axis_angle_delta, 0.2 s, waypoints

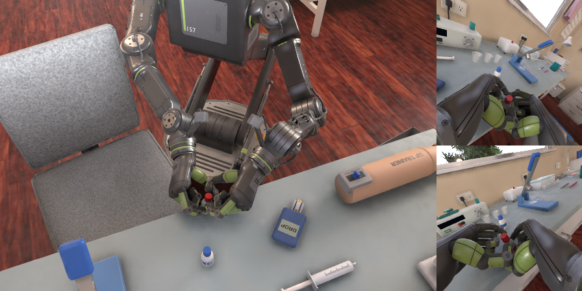R 662 283 16, 23 81 -54, 97 -16 17, 8, tips 17 30 106, 18 62 108, 6 45 63, -10 43 56, -22 42 51. L 660 270 43, 40 -79 -46, -90 -44 -3, 18, tips 17 -22 106, 17 -67 108, 6 -43 74, -10 -40 65, -21 -39 59. Camera 1031 474 720, -59 -27 -76, -41 91 -1

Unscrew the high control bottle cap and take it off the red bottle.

right position: 0.1 -0.1 -0.2; rotation: -0.61 0.07 -0.79 0.2; gripper: 0.0; thumb: 0.0 0.9 -0.4; index: 0.2 -1.2 -0.6; middle: 0.0 0.0 0.0; ring: 0.0 0.0 0.0; little: 0.0 0.0 0.0
left position: 0.0 0.1 0.1; rotation: 0.06 -0.15 -0.99 17.6; gripper: 1.4; thumb: 0.0 -0.4 0.0; index: -0.1 0.0 0.1; middle: 0.0 0.0 -0.1; ring: 0.0 0.0 0.0; little: 0.0 0.0 -0.1
